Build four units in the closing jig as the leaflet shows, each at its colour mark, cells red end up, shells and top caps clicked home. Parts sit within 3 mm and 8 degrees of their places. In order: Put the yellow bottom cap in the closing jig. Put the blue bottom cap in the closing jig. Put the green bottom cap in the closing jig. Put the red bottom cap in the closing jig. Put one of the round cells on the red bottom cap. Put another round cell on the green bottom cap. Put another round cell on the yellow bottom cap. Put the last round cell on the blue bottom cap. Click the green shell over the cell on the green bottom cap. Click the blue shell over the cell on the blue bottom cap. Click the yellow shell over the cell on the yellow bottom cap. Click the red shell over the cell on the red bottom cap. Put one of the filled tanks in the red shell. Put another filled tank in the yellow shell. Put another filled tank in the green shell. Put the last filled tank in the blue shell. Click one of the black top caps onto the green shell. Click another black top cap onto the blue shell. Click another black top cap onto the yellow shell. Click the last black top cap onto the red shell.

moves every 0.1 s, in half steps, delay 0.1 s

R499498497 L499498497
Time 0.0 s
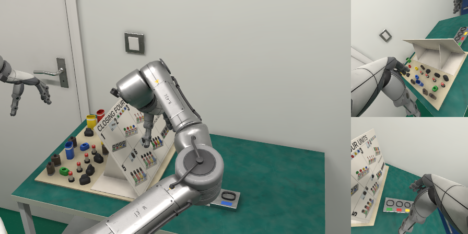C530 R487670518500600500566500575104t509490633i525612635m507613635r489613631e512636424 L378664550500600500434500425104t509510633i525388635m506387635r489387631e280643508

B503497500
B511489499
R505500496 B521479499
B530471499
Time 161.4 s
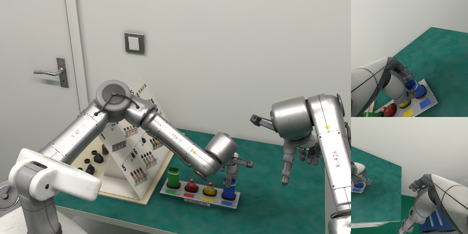C530 R576660463500600500567500574104t509490633i525612635m507613635r489613631e575649369 L545719522500600500471500404020t515469633i526433635m506433635r489453560e453640515

L496496499t503471490
L496492499t503471490e503494495
Lt503471489
Lt503471489
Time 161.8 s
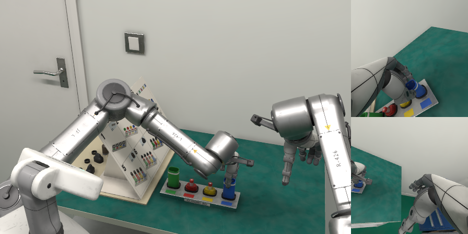C530 R577661464500600500567500574104t509490633i525612635m507613635r489613631e575649369 L545718522500600500471500404020t515470634i526433635m506433635r489453560e453639515

Lt503471489
Lt503471489
Lt503471489
Lt503471489
Lt502482495i498509497m500509496
L497502501t500497499i500502499m500502499
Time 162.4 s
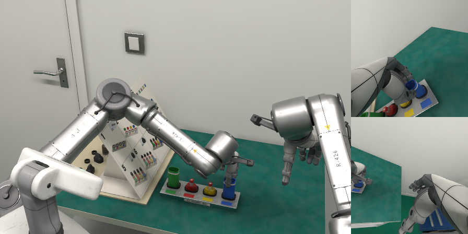C530 R577660464500600500567500574104t509490633i525612635m507613635r489613631e575649369 L545718522500600500471500404021t515469633i526433635m506433635r489453560e453638514

L497504501t500501500i500499500m500499500
hold
Li500499500m500499500
Lt500500499i500499500m500499500
L494490501t499503500i500496500m500496500
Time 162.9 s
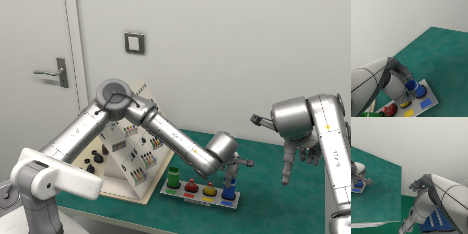C530 R577660464500600500567500574104t509490633i525612635m507613635r489613631e575649369 L545718522500600500471500404025t515472634i526431635m507431636r489453560e453639515

L487468506t499508500i500490500m500490500r500502504
L474448514500498500500t499508501i499490500m500490500r500503507
L456440527t499504501i499494500r500503507
L439438539500498500500m500498500r500501506e440464518
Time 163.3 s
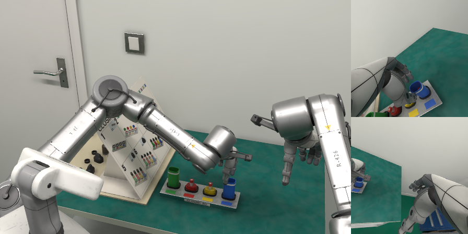C530 R577661464500600500567500574104t509490633i525612635m507613635r489613631e575649369 L542712523500600500472500404040t514478634i526422635m507422636r489455564e449635515

L428438549500496500500t500499500r500500504e430464519
L424438551500496500500e425470520
L424440551499496502500e424476518
L424442551499496502500r500500501e426478514
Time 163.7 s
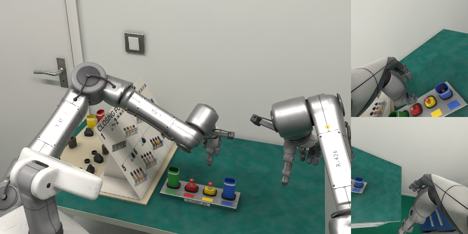C530 R577660464500600500567500574104t509490633i525612635m507613635r489613631e575649369 L528699533500600500474500404042t514479634i525420635m507420636r489456570e433627520

L424444551500496500500
L422444550500496500500
L421446551499494502500
L420446553e433490504
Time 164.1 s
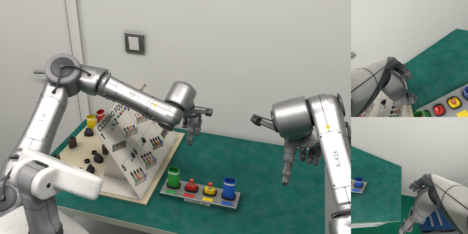C530 R577660464500600500567500574104t509490633i525612635m507613635r489613631e575649369 L512687545500600500476500403042t514479634i525420635m507420636r489456571e415623523

L421446551502496501500e433490500
L420446553502494501500e435496501
L420448553500494500500e438500500
L420452553499494502500e442502498
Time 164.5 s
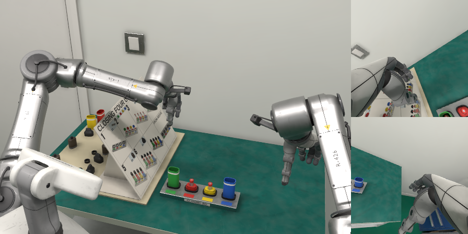C530 R576660464500600500567500574104t509490633i525612635m507613635r489613631e575649369 L494675557500600500480500402042t514479634i525420635m507420636r489456571e398621524

L420454553e447504497
L420454553502496501500e449506498
L417458554502494501500e452508497
L416462555500494500500e454510497
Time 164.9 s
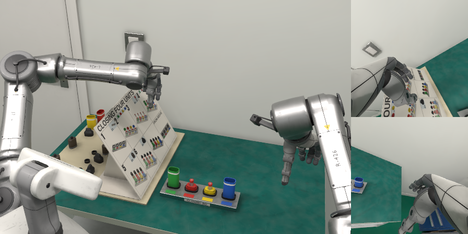C530 R576660464500600500567500574104t509490633i525612635m507613635r489613631e575649369 L477665569500600500484500401042t514479634i525420635m507420636r489456571e384622523

L416468555500494500500e458512499
L415476557502494501500e460514500
L413488560502494501500e460520500
L412504562502494501500e461524501
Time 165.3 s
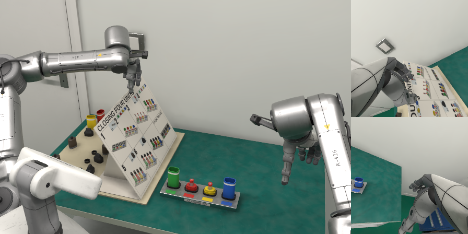C530 R576660464500600500567500574104t509490633i525612635m507613635r489613631e575649369 L459658582500600500488500401042t514479634i525420635m507420636r489456571e373624522

L416522563500494500500e465526503
L423536560500494500500
L431548558502494501500
L437558557502494501500
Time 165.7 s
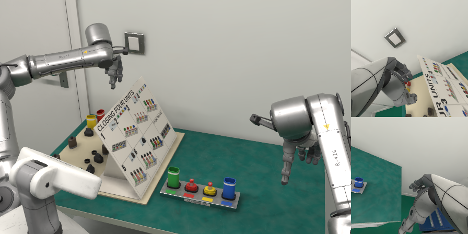C530 R576660464500600500567500574104t509490633i525612635m507613635r489613631e575649369 L441663596500600499492499400042t514479634i525420635m507420636r489456571e364630522

L441564555502494501500
L443566554503494499500
L446568553501496498500e493522507
L448570554501496498500
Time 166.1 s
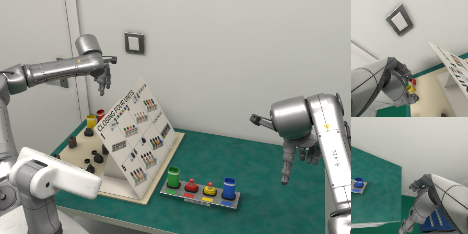C530 R576660464500600500567500574104t509490633i525612635m507613635r489613631e575649369 L428677609499600500496500400042t514479634i525420635m507420636r489456571e359637524

L451572554503496499500
L451574554502494501500
L451574554
L455572552503496499500
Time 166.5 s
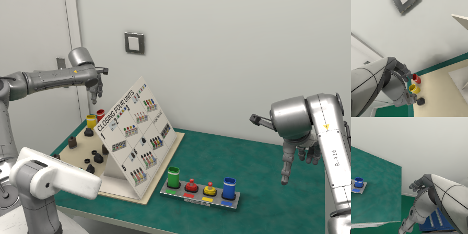C530 R576660464500600500567500574104t509490633i525612635m507613635r489613631e575649369 L416693622499600499500499400042t514479634i525420635m507420636r489456571e359642526

L457568548e521522519
L464560541503498499500
L473544530503498499500
L485530519
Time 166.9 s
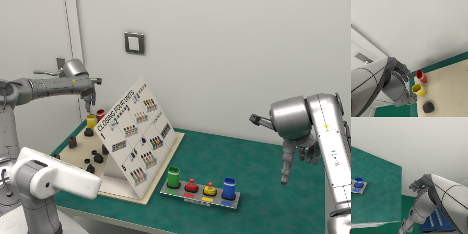C530 R576660464500600500567500574104t509490633i525612635m507613635r489613631e575649369 L406709633499600499502499400042t514479634i525420635m507420636r489456571e362647530

L493514510
hold
hold
L501496496
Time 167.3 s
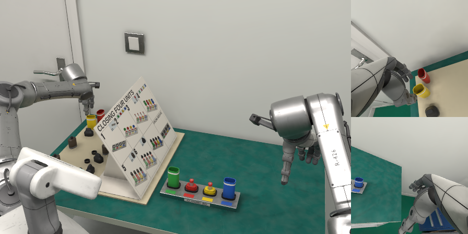C530 R576660464500600500567500574104t509490633i525612635m507613635r489613631e575649369 L404713636500600500502500400042t514479634i525420635m507420636r489456571e364650531

hold
hold
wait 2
L503496495
L504496493
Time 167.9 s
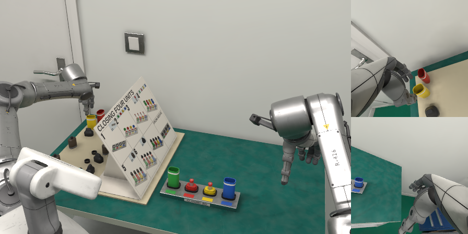C530 R576660464500600500567500574104t509490633i525612635m507613635r489613631e575649369 L404713636500600500502500400042t514479634i525420635m507420636r489456571e364650531

hold
hold
hold
L501520496
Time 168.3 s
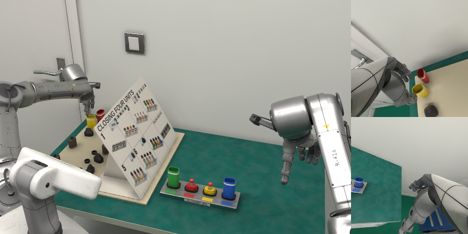C530 R576660464500600500567500574104t509490633i525612635m507613635r489613631e575649369 L405713636500600500502500400042t514479634i525420635m507420636r489456571e363649531

L503542495500502500500
L503546495498504499500
L502532497
L501516496
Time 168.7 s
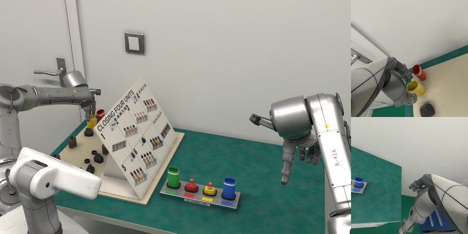C530 R576660464500600500567500574104t509490633i525612635m507613635r489613631e575649369 L405722635500600499501499400042t514479634i525420635m507420636r489456571e364652532

hold
hold
hold
L499500497503502499500t500498500i500501500m500502500
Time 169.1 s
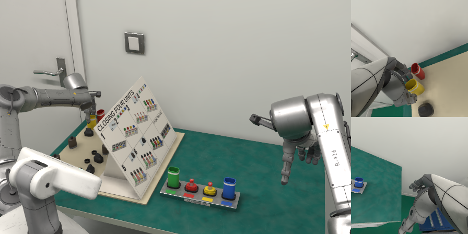C530 R576660464500600500567500574104t509490633i525612635m507613635r489613631e575649369 L405723635500600499501499400042t514479634i525420635m507420636r489456571e364653532

L498502496t501495500i500504500m500505500
Li500504500m500505500
Lt501495500i500504500m500506500
Lt501496500i500504500m500506500
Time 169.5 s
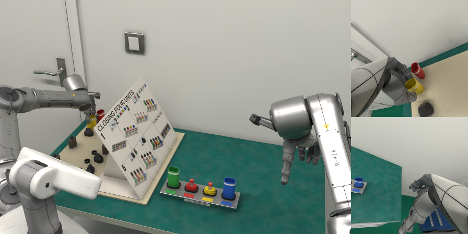C530 R576660464500600500567500574104t509490633i525612635m507613635r489613631e575649369 L405724635500600500500500400034t514474634i525424635m507425636r489456571e363653532

Lt501496500i500504500m500506500
Lt501496500i500504500m500506500
Lt501496500i500504500m500506500
Lt500501500i500504500m500501499
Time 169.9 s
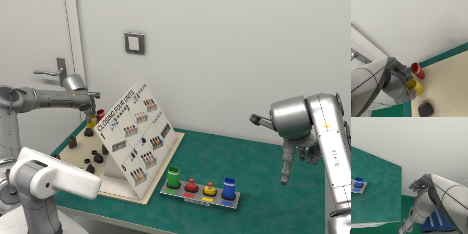C530 R576660464500600500567500574104t509490633i525612635m507613635r489613631e575649369 L405724635500600500500500400024t515470634i525429635m507431636r489456571e363653532

Li500505500
L502494497t501488497i499504499m500507497r500500499
L507474490t503474492i499508497m500513495r500500497
L513450480t503470490i498510496m499514495
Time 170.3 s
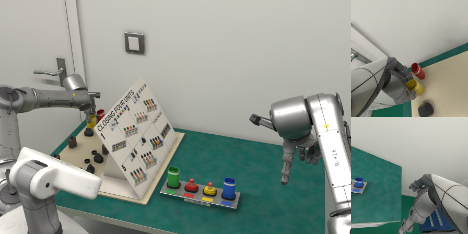C530 R576660464500600500567500574104t509490633i525612635m507613635r489613631e575649369 L405723635500600500500500400022t515470634i525432635m507433635r489456571e363653532

L519430467t503473491r500500497e495470490
L526416460t503472490i498512496m499515494r500500497
L531408456t503470488i498514495m500517492r500500497
L533406452t503470488r500500497
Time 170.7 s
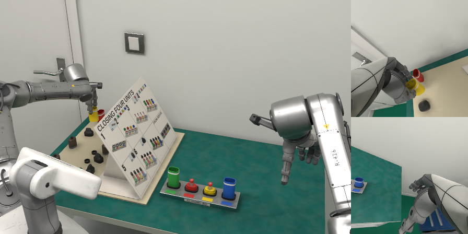C530 R576660464500600500567500574104t509490633i525612635m507613635r489613631e575649369 L410707628500600501500501400020t515468634i525431635m506433636r489456567e359647528

L535406454t503470488r500499497
L535406454t503470489r500499497
L537408450t503470489r500499497e512470493
L540410450t503470489e517466492
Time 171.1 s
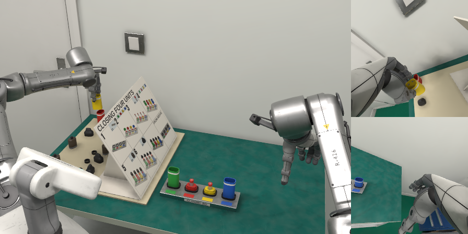C530 R576660464500600500567500574104t509490633i525612635m507613635r489613631e575649369 L417687619501600501500501400020t515468634i525431635m508433635r489455563e357642525

L540410450t503470488r500499498e520466494
L543412449t503470489
L548414445499502502500t503470489r499498499
L551416443499506502500t503470489i499513496
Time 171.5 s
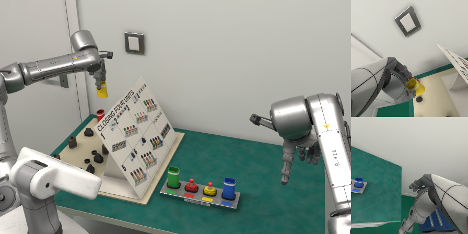C530 R576660464500600500567500574104t509490633i525612635m507613635r489613631e575649369 L426669608501600501500501400020t515468634i525431635m508433635r489454560e358635523

L555420441499506502500t503470489
L559428438499506502500t503470489
L565442437500506500500t503470489e539464495
L570456436498506499500t503470489e542464494
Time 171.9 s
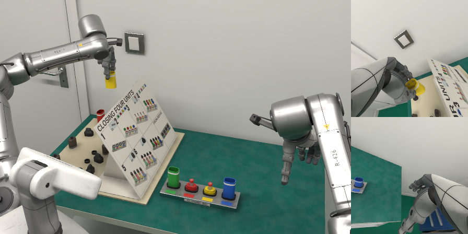C530 R576660464500600500567500574104t509490633i525612635m507613635r489613631e575649369 L439653595500600501495501400020t515468634i526432635m508433635r488453560e364629522

L577474436500506500500t503470489e544470498
L583494435500508500500t503470489e547476502
L582514439500508500500t503470489e546484503
L580528442500508500500t503470489e546488506
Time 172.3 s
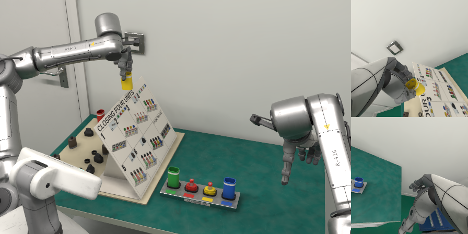C530 R576660464500600500567500574104t509490633i525612635m507613635r489613631e575649369 L456649582500600502490502400020t515468634i526432635m508433635r488453560e372622520

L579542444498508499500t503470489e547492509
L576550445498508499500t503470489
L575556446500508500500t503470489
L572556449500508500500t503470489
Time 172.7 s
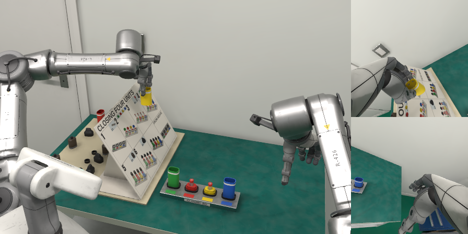C530 R576660464500600500567500574104t509490633i525612635m507613635r489613631e575649369 L474659569500600502484502401020t515468634i526432635m508433635r488453560e381621522

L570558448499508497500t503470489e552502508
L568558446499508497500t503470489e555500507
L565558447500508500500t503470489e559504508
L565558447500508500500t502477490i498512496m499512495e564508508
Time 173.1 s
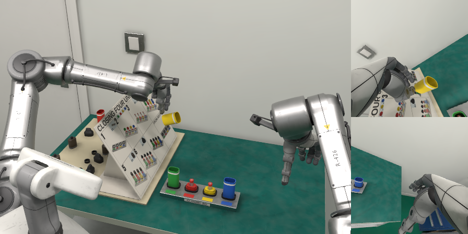C530 R576660464500600500567500574104t509490633i525612635m507613635r489613631e575649369 L489672558500600502479502402000t519450629i525440633m507445630r488453560e392621523

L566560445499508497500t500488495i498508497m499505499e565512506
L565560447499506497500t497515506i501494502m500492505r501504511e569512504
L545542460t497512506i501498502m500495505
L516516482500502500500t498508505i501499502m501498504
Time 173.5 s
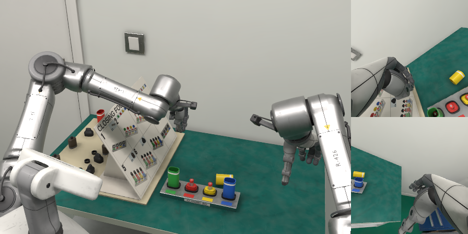C530 R577660464500600500567500574104t509490633i525612635m507613635r489613631e575649369 L504686547500600502474502403000t518453631i525437634m506444633r489456566e406622524

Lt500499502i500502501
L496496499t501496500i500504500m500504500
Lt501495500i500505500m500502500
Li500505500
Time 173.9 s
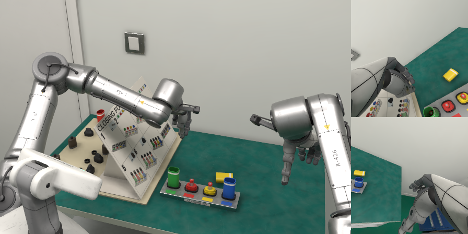C530 R576660464500600500567500574104t509490633i525612635m507613635r489613631e575649369 L505686546500600502473502404000t517457634i526439635m507445635r489457571e408622524

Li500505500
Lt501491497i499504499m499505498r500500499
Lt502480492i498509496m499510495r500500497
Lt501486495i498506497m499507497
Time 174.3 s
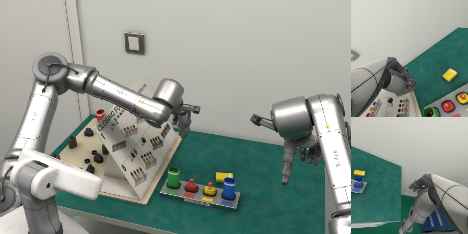C530 R577660464500600500567500574104t509490633i525612635m507613635r489613631e575649369 L505686546500600502473502404000t518454634i526443636m506446635r489457570e408622524

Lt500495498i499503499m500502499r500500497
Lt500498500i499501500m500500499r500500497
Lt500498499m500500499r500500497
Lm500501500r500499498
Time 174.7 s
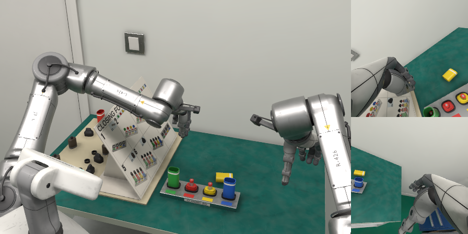C530 R577660464500600500567500574104t509490633i525612635m507613635r489613631e575649369 L505686546500600502473502404000t518453634i525442636m507446635r489457566e408622524

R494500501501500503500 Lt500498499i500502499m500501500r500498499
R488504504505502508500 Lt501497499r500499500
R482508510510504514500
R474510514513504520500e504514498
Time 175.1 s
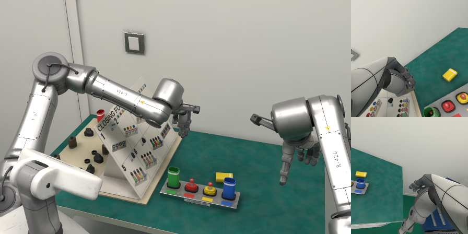C530 R575661465496600502568501573104t509490633i525612635m507613635r489613631e575649369 L505686546500600502473502404000t518454634i526443635m507446635r489455565e408622524

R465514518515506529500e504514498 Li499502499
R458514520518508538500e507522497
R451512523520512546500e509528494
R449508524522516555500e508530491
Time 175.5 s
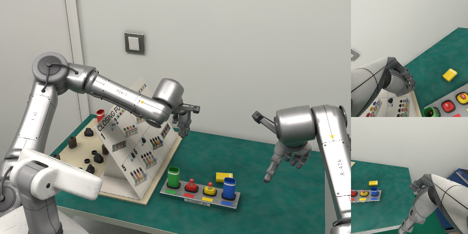C530 R566664470473595515571509570104t509490633i525612635m507613635r489613631e576653368 L505686546500600502473502404000t518454634i525443635m507446635r489456565e408623524

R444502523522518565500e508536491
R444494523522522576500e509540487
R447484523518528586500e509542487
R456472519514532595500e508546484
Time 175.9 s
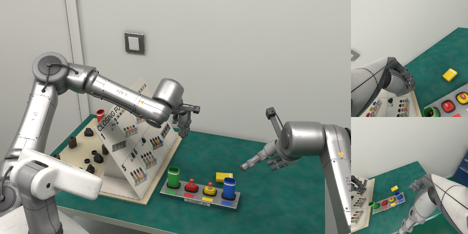C530 R553663476434566536570535562104t509490633i525612635m506613635r489613631e578659365 L505686546500600502473502404000t518454634i525442635m507446635r489456565e408622524

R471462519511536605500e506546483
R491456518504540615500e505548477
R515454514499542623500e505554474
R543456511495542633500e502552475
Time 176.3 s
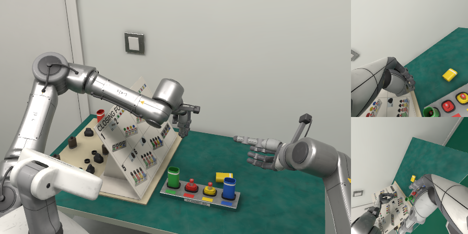C530 R548653482420501560538579549104t509490633i525612635m506613635r489613631e579668361 L505686546500600502473502404000t518454634i525442635m507446635r489456565e408623524

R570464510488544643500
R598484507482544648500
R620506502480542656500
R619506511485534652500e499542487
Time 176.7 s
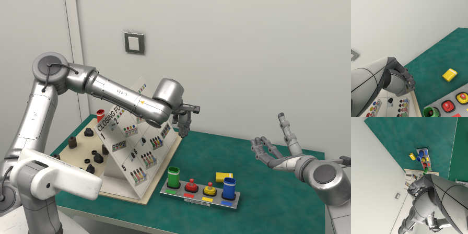C530 R568645485478449583458582539104t509490633i525612635m506613635r489613631e579678354 L505686546500600502473502404000t518454634i525442635m507446635r489456565e408622524

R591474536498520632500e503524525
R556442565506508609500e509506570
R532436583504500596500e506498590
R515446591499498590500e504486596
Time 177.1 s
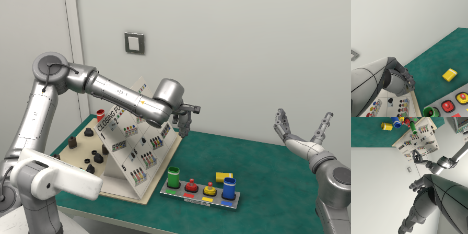C530 R589638495534459584412517544104t509490633i525612635m506613635r489613631e580683358 L505686546500600502474502404000t518454634i525442635m507446635r489456565e408622524

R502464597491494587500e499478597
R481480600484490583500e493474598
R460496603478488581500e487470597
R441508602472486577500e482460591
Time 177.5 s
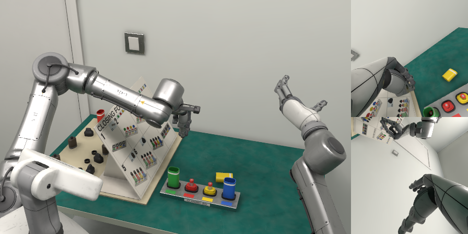C530 R589634516545494589416462540104t509490633i525612635m506613635r489613631e580677378 L505686546500600502473502404000t518454634i525442635m507446635r489456565e408623524

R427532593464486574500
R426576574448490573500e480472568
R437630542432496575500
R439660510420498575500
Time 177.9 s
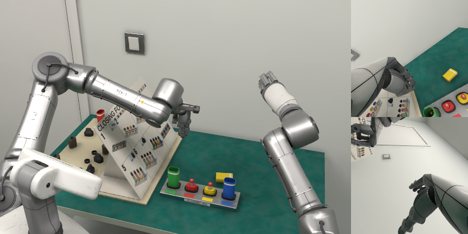C530 R575648535527544586443435551104t509490633i525612635m506613635r489613631e576670395 L505686546500600502473502404000t518454634i525442635m507446635r489456565e408622524

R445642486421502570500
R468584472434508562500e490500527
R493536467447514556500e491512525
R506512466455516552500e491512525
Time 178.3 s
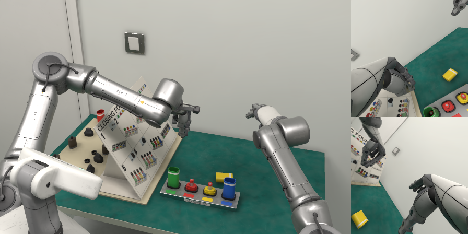C530 R565676531493587549477451584104t509490633i525612635m506613635r489613631e574669400 L505686546500600502473502404000t518454634i525442635m507446635r489456565e408622524

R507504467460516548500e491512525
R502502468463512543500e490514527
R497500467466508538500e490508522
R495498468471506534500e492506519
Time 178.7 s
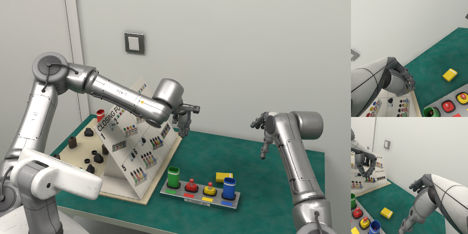C530 R565678523465590525501474597104t509490633i525612635m506613635r489613631e573672404 L505686546500600502473502404000t518454634i525442635m507446635r489456565e408622524

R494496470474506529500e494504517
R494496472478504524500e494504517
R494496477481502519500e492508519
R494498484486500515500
